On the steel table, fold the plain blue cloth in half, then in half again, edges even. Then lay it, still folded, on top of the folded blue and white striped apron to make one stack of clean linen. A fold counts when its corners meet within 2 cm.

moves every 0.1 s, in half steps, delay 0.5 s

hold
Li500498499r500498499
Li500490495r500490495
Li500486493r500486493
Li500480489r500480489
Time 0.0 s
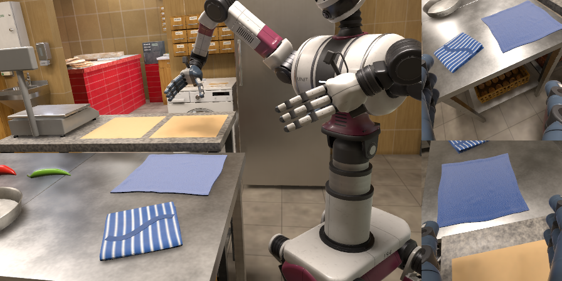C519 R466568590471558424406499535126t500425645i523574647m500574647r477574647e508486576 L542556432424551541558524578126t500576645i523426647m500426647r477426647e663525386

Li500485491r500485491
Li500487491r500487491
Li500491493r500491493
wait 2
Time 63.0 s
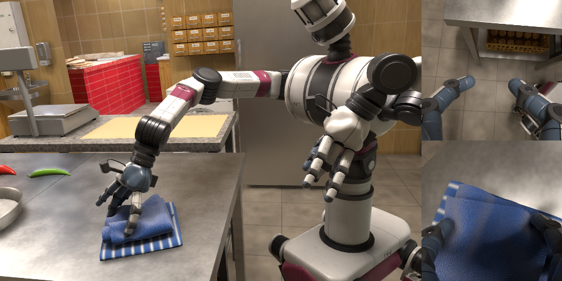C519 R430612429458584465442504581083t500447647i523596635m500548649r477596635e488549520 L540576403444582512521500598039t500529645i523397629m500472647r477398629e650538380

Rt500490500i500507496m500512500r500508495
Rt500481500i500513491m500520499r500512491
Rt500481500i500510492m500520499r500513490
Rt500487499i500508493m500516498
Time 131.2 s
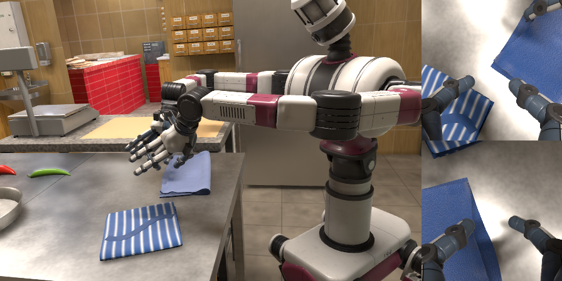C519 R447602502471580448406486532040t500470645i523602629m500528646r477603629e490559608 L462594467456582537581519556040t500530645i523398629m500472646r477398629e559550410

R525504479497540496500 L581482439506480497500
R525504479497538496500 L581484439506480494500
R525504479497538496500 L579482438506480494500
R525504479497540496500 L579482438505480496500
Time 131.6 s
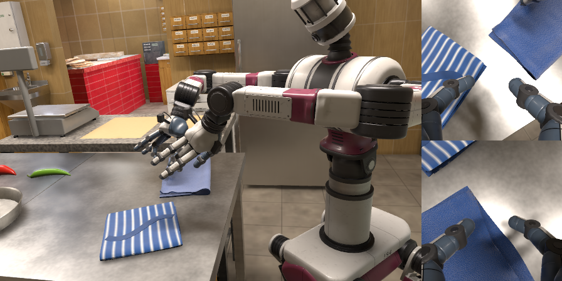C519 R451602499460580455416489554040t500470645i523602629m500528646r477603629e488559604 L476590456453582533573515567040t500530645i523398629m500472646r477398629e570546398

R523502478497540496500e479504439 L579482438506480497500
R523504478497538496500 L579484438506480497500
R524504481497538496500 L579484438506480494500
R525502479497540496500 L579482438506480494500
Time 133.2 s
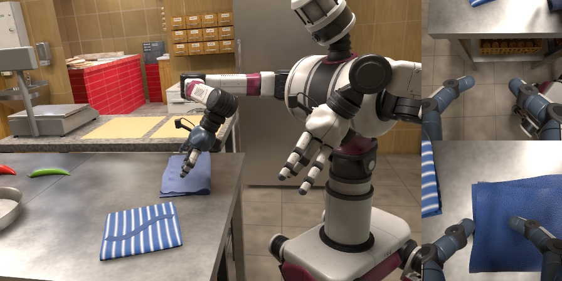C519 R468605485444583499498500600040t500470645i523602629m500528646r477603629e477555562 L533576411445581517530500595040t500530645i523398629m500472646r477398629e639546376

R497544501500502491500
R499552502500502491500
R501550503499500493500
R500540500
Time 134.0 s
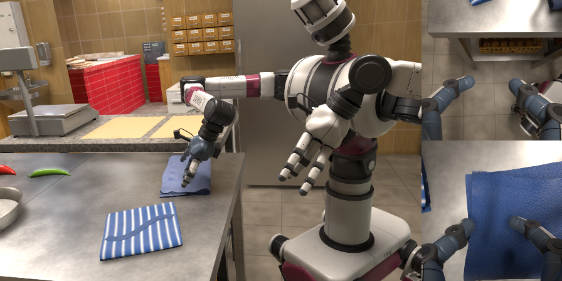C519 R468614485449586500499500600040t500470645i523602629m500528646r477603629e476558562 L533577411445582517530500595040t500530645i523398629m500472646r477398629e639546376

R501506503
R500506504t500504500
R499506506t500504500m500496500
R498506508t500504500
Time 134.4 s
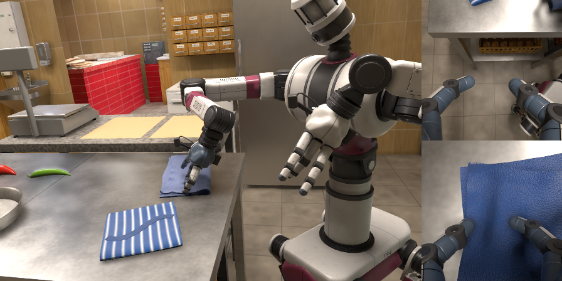C519 R468619485450586499499501600040t500470645i523602629m500528646r477603629e476561562 L533576411445582517530500595040t500530645i523398629m500472646r477398629e639546376

R498506508t500504500m500496500
R500506509t500504501
Rt500504501m500497501
R499506506t500504500m500497501
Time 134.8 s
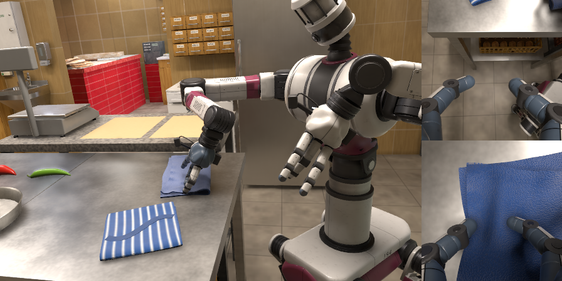C519 R468619486450587499499500600034t500473645i523602629m500525646r477603629e476561563 L533577411445582517530500595040t500530645i523398629m500472646r477398629e639546376

R500506509t500505500m500497501
R500506509t500505500m500496501
R498506508t500505500m500496501
R498506508t500505500m500496500
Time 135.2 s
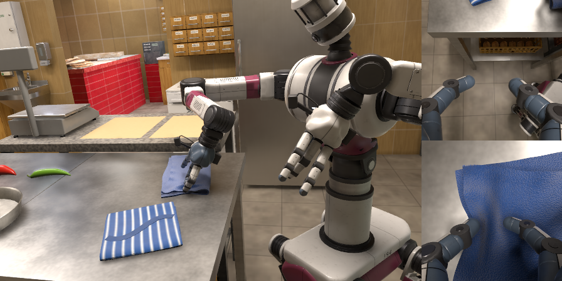C519 R468619487450587499499501600025t500478645i523602629m500521646r477603629e476561564 L533577411445582517530500595040t500530645i523398629m500472646r477398629e639546376

R498506508t500505500m500495500
R499506506t500505500m500495500
R499506506t500505500
Rt500503500m500495500
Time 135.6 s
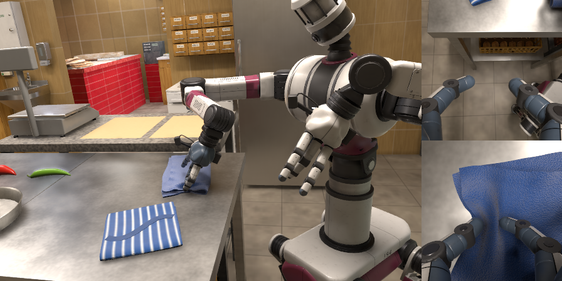C519 R468619488450587499499501600016t500482645i523602629m500516646r477603629e476561565 L533577411445582517530500595040t500530645i523398629m500472646r477398629e639546376

Rt500500499m500495500
R499508502m500495500
Rt500508497i500499501m500491496r500499501
R499500497t500514495i500496504m500483492r500496503
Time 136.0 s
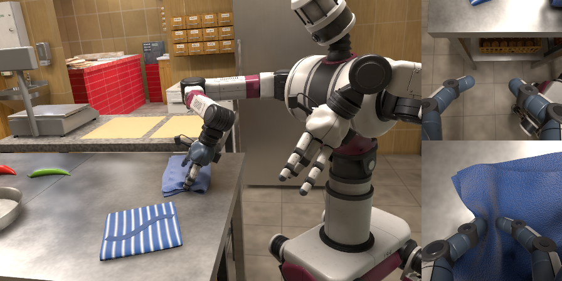C519 R468619489450587499499501600010t500485645i523602629m500512647r477603629e476561566 L533576411445582517530500595040t500530645i523398629m500472646r477398629e639546376

R498486495503500499500t500519492i500494505m500477487r500493506
R499462488506500501500i500494505r500494505e500486479
R501438482509500500500i500494505r500494505
R501424478509500500500i500494505r500494505e503450465
R499418477509500500500i500493505r500494505e507426465
R501418478509500500500e514412466
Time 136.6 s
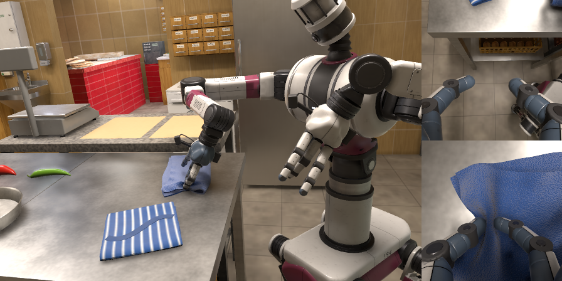C519 R468618489450587499499500600006t500486645i523602630m500509646r477601631e476561566 L533577411445582517530500595040t500530645i523398629m500472646r477398629e639546376

R501416478509500500500r500497502e521408466
R501426482509500500500i500496502m500478488e524414472
R499446490509500500500i500495503e522432480
R498484508i500495503e512464499
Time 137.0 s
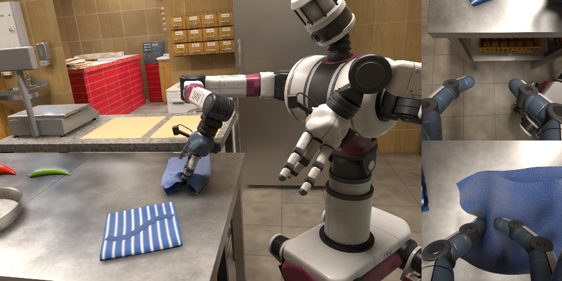C519 R468607486450587504499495600005t500487645i523595636m500509646r477594637e477555561 L533576411445582517530500595040t500530645i523398629m500472646r477398629e639546376

R498526529503500499500i500495503e499496522
R500554550e491518543
R500562564i500498501e488530555
R501554562
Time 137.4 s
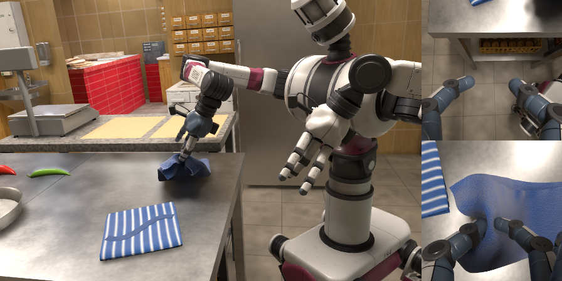C519 R468589482450586510499488599005t500487645i523587641m500509646r477587641e481533553 L533576411445582517530500595040t500530645i523398629m500472646r477398629e639546376

R499538547
R500522530
R500508513i500499500
hold
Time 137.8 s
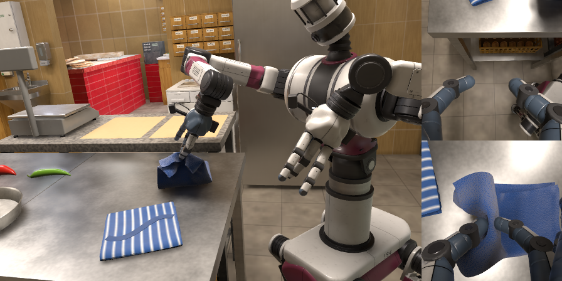C519 R468593487450586511499486599005t500487645i523583643m500509646r477587641e481534558 L533576411445582517530500595040t500530645i523398629m500472646r477398629e639546376

Ri500499500
Ri500498501
Ri500497501
hold
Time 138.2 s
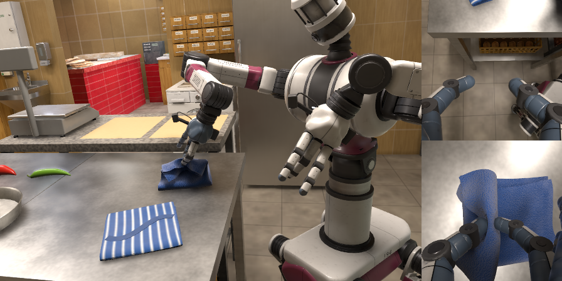C519 R468602497450586511499487599005t500487645i523582644m500509646r477587641e480538568 L533576411445582517530500595040t500530645i523398629m500472646r477398629e639546376

R500504509
R498510524500498500500
R496518541500496500500
R496522554500494500500
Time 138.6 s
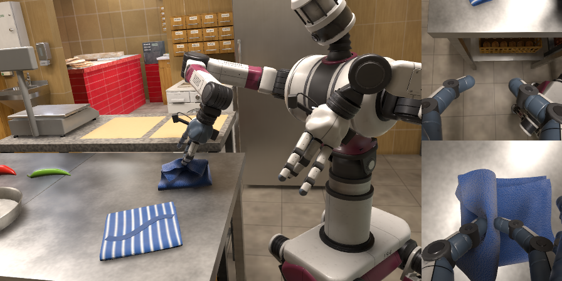C519 R468602498450586511499486599005t500487645i523580644m500509646r477587641e480538568 L533576411445582517530500595040t500530645i523398629m500472646r477398629e639546376

R495526556
R496530550501496498500
R499532536
R499530522
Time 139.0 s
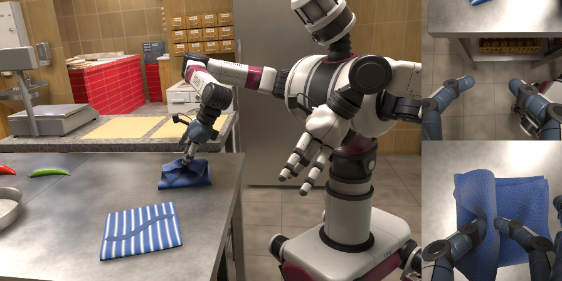C519 R468603501450586511498486599005t500487645i523577645m500509646r477587641e480539570 L533577411445582517530500595040t500530645i523398629m500472646r477398629e639546376

R500522513t500514494i500503499m500481490r500504497
Rt500505497i500512494m500493495
R500502504t500493500i500519489m500507500r500511492
R500500504t500489500i500518488m500512500
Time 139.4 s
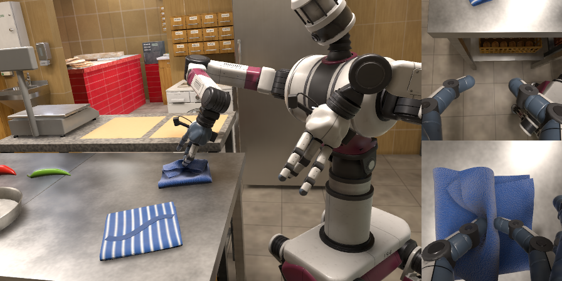C519 R467609512450586509495486599005t500487645i523577645m500509646r477587641e481542582 L533576411445582517530500595040t500530645i523398629m500472646r477398629e639546376

R500500504t500489501i500513491m500512501
R500498504i500509493
R499498506t500497500m500503500r500504496
R501498512502500501500r500504496
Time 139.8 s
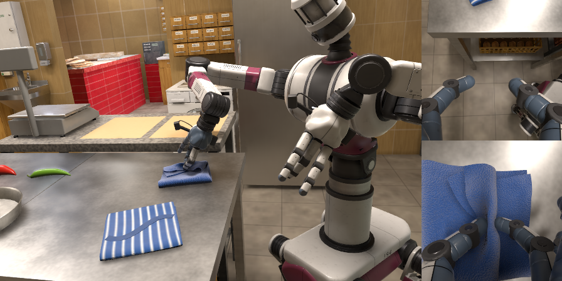C519 R467612514450586509495486599007t500487644i523584642m500511646r477587641e481544585 L533576411445582517530500595040t500530645i523398629m500472646r477398629e639546376

R503498520507500499500
R505496525513502498500r500505495
R507496529513502498500
R506496531513500498500
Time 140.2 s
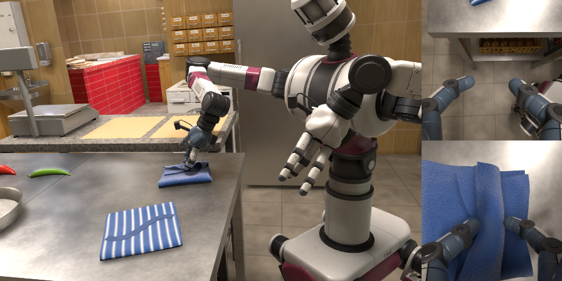C519 R467612515450586510495486599029t500476645i523602630m500523646r477598633e482544586 L533577411445582517530500595040t500530645i523398629m500472646r477398629e639546376

R507496533514500496500e503502511
R507496533515502497500e501504507
R507498533515502497500
R506500535515502497500
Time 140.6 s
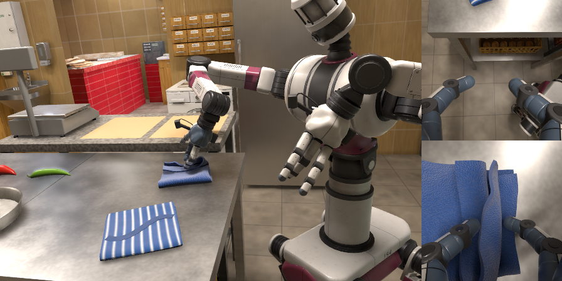C519 R467612519451586515495480598029t500476645i523602629m500522646r477597634e482544587 L533576411445582517530500595040t500530645i523398629m500472646r477398629e639546376

R506498535513500498500
R504496530507500499500
R497488514497500501500t500492500m500508500
R488478498482500504500
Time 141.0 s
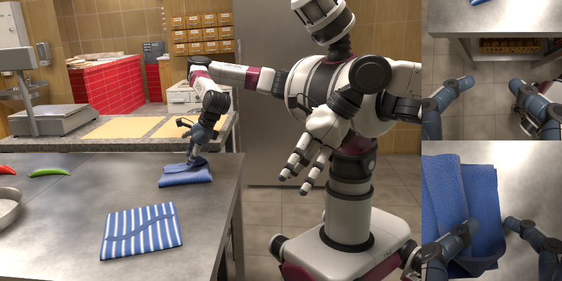C519 R469611526453585523495471596029t500476645i523602629m500522646r477598633e483544589 L533577411445582517530500595040t500530645i523398629m500472646r477398629e639546376

R482468479469498506500
R483464468467498507500
R489464449469498506500
R495462425472500505500
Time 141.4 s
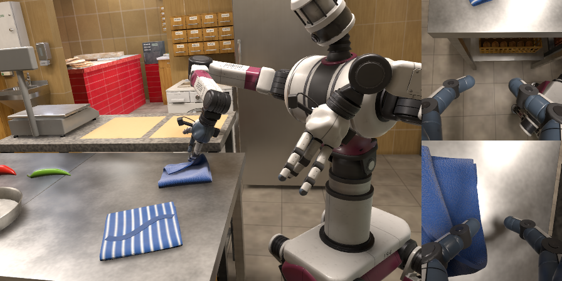C519 R470610533454584528495466594031t500475645i523602629m500524646r477598633e484544594 L533577411445582517530500595040t500530645i523398629m500472646r477398629e639546376

R501462419478500504500
R503468427483500502500
R504478450487498502500
hold
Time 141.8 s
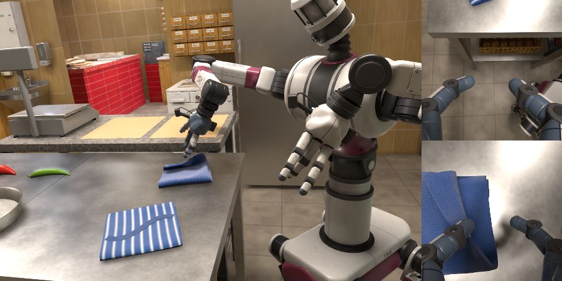C519 R467604528450586511495484599044t500469645i523602629m500530646r477598633e487544599 L533576411445582517530500595040t500530645i523398629m500472646r477398629e639546376

R500498496
hold
hold
R501510489504500502500
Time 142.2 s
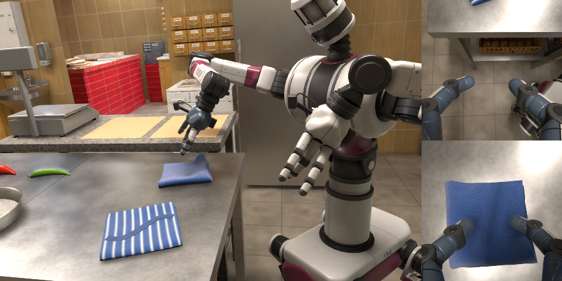C519 R467597512448585499495498600044t500468645i523602629m500530646r477598633e485539592 L533577411445582517530500595040t500530645i523398629m500472646r477398629e639546376

R502520479506502506500
R504534463509502509500e480506437
R505546453510500510500
R507552449512500511500
R508552452510500510500
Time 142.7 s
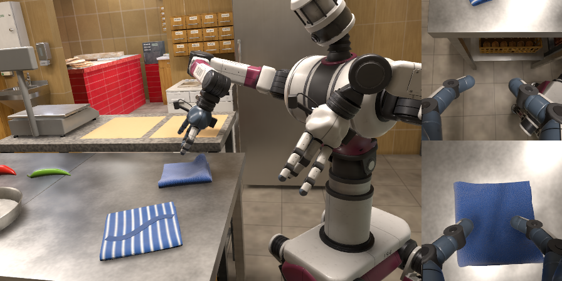C519 R467596511447585497495500600044t500468645i523602629m500530646r477598633e484539591 L533577411445582517530500595040t500530645i523398629m500472646r477398629e639546376

R505548466507500508500
R502544483
R501540494
R501536498500500500500
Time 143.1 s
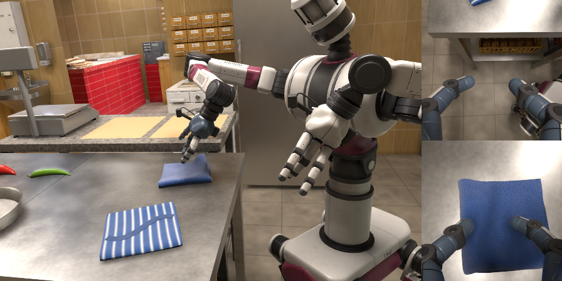C519 R467602504443582502496494600044t500468645i523602629m500530646r477598633e481539578 L533576411445582517530500595040t500530645i523398629m500472646r477398629e639546376

R501528498
R500520500
hold
Rt500504500m500496500
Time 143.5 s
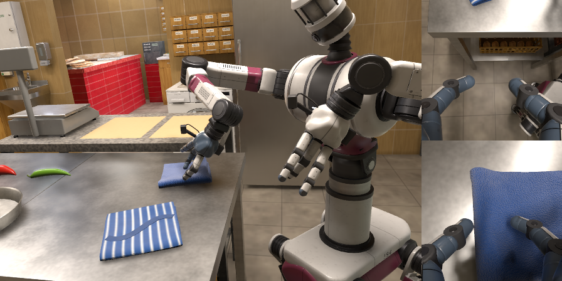C519 R468613497439579507496488599044t500468645i523602629m500530646r477598633e478544563 L533576411445582517530500595040t500530645i523398629m500472646r477398629e639546376

R500504504t500505500
R499504506
R499504506t500505500m500496500
R501504507t500505500m500496500
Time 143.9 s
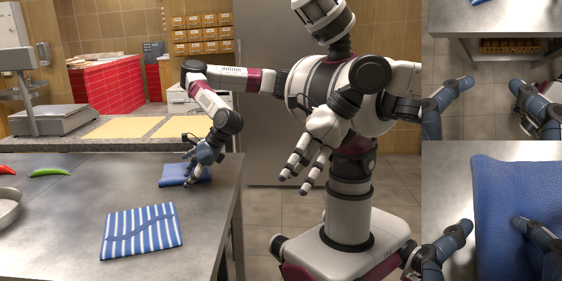C519 R468618496438578507496488599045t500468645i523602629m500530646r477598633e478545562 L533576411445582517530500595040t500530645i523398629m500472646r477398629e639546376

R500502509t500505500m500496500
R500502509t500505500m500496500
R501502507t500505500m500496501
R501502507t500505500m500497501
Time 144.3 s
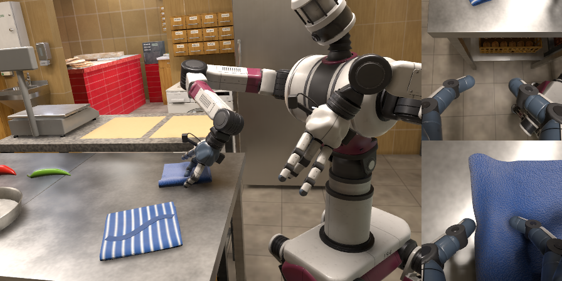C519 R468619497438578507496488599039t500472645i523602629m500528646r477598633e478546563 L533577411445582517530500595040t500530645i523398629m500472646r477398629e639546376

R500502509500500500500t500505500m500496501
R498502508t500505500m500496500
R498502508t500505500m500496500
R498502508t500505500m500496500
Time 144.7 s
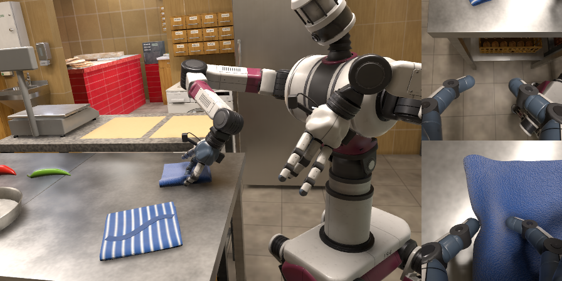C519 R468618498438578507496488599030t500477645i523602629m500524646r477598633e478545564 L533577411445582517530500595040t500530645i523398629m500472646r477398629e639546376

Rt500505500m500496500
Rt500505500m500496501
Rt500506499m500496500
Rt500506499m500495500
